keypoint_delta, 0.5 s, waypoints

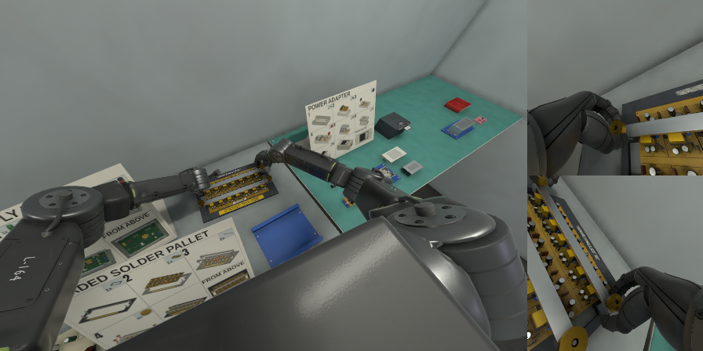R -4 657 493, 3 100 -1, -72 3 70, 34, tips 13 16 104, 20 62 105, 5 62 105, -8 34 54, -18 34 48. L -281 652 374, 0 100 0, 79 0 -61, 19, tips 14 -24 104, 20 -55 104, 5 -56 104, -8 -33 50, -18 -33 45. Base. Camera 1499, 0 83 56, 100 0 0

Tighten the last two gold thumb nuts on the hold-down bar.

R502496504504501536484498471t500500500i500500500m500500500r500500501l501499502 L499499498468500500536500501t498489497i500503499m500505499r500499498l500499499 B500500500
